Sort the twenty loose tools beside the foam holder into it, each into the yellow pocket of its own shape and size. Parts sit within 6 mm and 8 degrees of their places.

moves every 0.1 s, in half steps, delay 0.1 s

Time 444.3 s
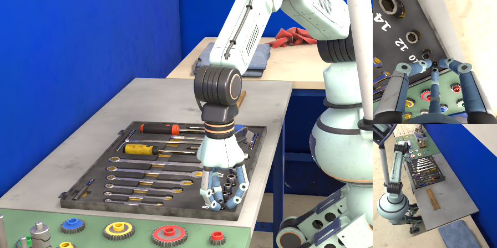C520 R517645540500600500529500404018t500483647i515509647m485509647e556542607

hold
hold
hold
hold
hold
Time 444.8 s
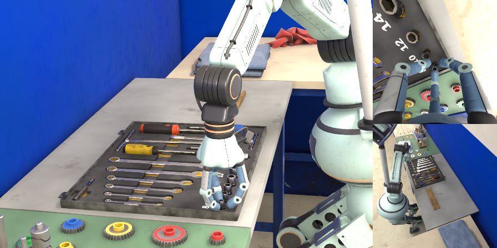C520 R517645540500600500529500404020t500482647i516509647m485509647e556542607

hold
R500484500
R500464500t500494500i505503500m495503500
R500438500t500482500i515509500m484509500
R500418500t500476500i521512500m479512500
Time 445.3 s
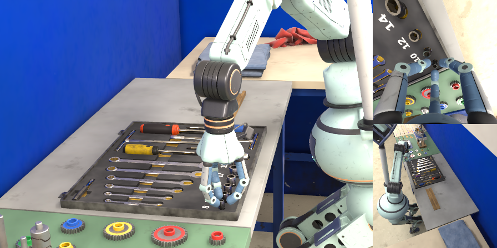C520 R517641540500600500529500404021t500481647i516509647m484509647e557540608

R500412500
R501418502m489506500
R500436500
R500458500
R500480500
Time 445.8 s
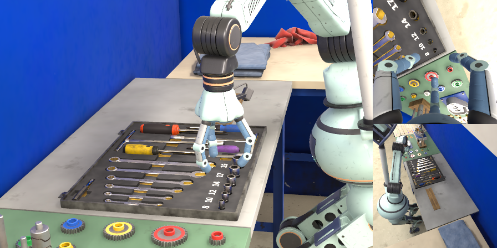C520 R518620541500600499529499404069t500457647i537521647m463521647e560533612

hold
hold
hold
hold
hold
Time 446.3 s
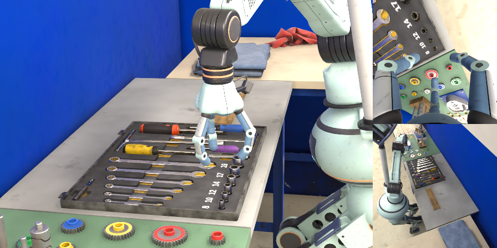C520 R518617541500600500529500404070t500457647i537521647m463521647e561532613

hold
hold
hold
hold
hold
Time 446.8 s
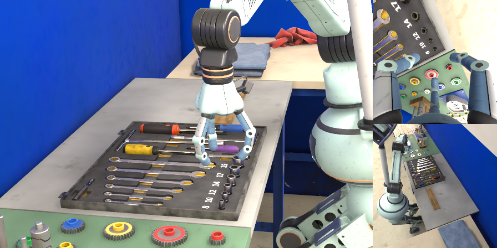C520 R518617541500600500529500404070t500457647i537521647m463521647e561532613

done
